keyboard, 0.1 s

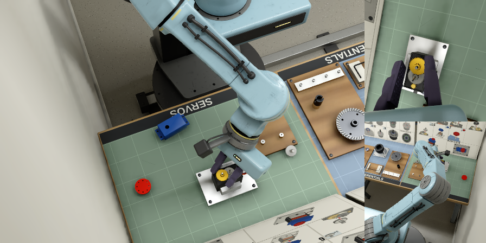R 40 897 304, -40 82 -41, -71 0 70, 29. Camera 965, -3 91 42, 100 4 0

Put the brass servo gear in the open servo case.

> r3 w1 q1
